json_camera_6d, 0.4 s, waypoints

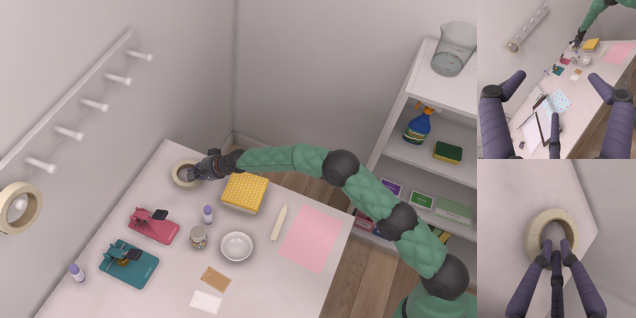R -158 49 1575, -65 17 74, -63 -66 -41, 17. L 197 428 757, -54 -48 69, 84 -32 44, 102. Camera 1353, 3 -58 -81
{"right": {"position": [-0.158, 0.049, 1.575], "rotation": [-0.413, 0.734, -0.539, -0.634, -0.657, -0.408], "gripper": 0.017}, "left": {"position": [0.197, 0.428, 0.757], "rotation": [-0.012, -0.814, -0.581, 0.839, -0.324, 0.436], "gripper": 0.102}}

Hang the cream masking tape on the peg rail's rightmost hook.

{"right": {"position": [-0.134, 0.010, 1.569], "rotation": [-0.473, 0.710, -0.522, -0.648, -0.682, -0.341], "gripper": 0.045}, "left": {"position": [0.197, 0.428, 0.756], "rotation": [-0.011, -0.813, -0.582, 0.839, -0.323, 0.437], "gripper": 0.102}}
